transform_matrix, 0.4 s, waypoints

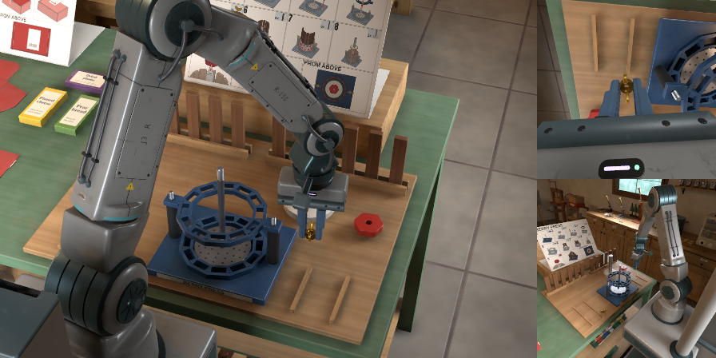R 412 -204 143, 1 0 -100, -16 99 0, 17. Base. Camera -614 -482 1186, 71 25 -66, 33 -94 1
matrix: -0.987 -0.164 0.005 0.412 -0.164 0.987 -0.004 -0.204 -0.004 -0.005 -1.000 0.143; gripper: 0.017
base: 0.000 0.000 0.000

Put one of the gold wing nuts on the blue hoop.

matrix: -0.967 -0.255 0.001 0.421 -0.255 0.967 0.006 -0.138 -0.003 0.005 -1.000 0.171; gripper: 0.009
